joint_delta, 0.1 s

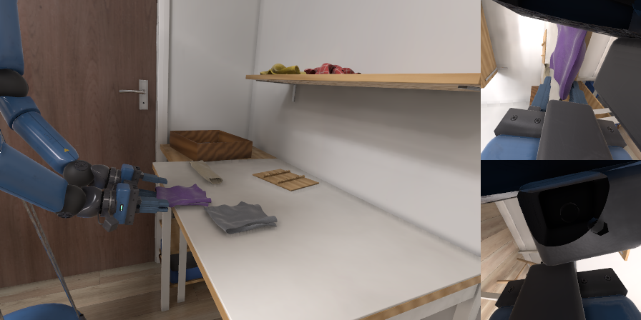R joints -47 -5 53 -114 -53 46, 449 -57 6, 99 -1 -17, 17 0 99, 4. L joints -44 -7 63 -105 -43 34, 462 55 14, 96 -1 -27, -27 0 -96, 39. Torso joints 734. Base. Camera 309 -773 336, 44 86 -25, 90 -43 8

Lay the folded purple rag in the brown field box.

R500500500500500500498 L517501516530529463500
